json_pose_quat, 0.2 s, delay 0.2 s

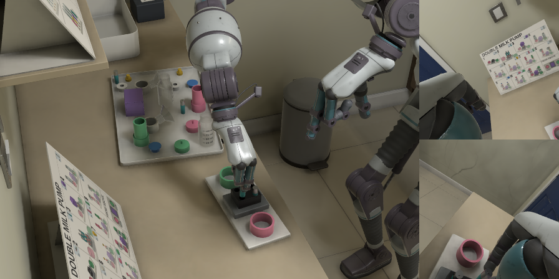R 732 79 115, -1 1 -100, 26 97 1, 0, tips 21 46 153, 24 74 154, 9 56 78. L 644 296 413, 0 0 -100, -100 0 0, 83, tips 22 14 152, 22 -126 154, 8 -54 93. Base. Camera 1371 1057 1213, -38 -67 -64, -87 50 -1
{"right": {"position": [0.732, 0.079, 0.115], "rotation": [0.005, -0.131, -0.991, -0.005], "gripper": 0.000, "thumb": [0.021, 0.046, 0.153], "index": [0.024, 0.074, 0.154], "middle": [0.009, 0.056, 0.078]}, "left": {"position": [0.644, 0.296, 0.413], "rotation": [0.001, -0.707, 0.707, -0.002], "gripper": 0.083, "thumb": [0.022, 0.014, 0.152], "index": [0.022, -0.126, 0.154], "middle": [0.008, -0.054, 0.093]}, "base": [0.000, 0.000, 0.000]}

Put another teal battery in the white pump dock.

{"right": {"position": [0.734, 0.077, 0.109], "rotation": [0.009, -0.131, -0.991, -0.024], "thumb": [0.023, 0.057, 0.149], "index": [0.026, 0.062, 0.150], "middle": [0.009, 0.055, 0.079]}, "left": {"position": [0.644, 0.295, 0.413], "index": [0.022, -0.130, 0.153]}}
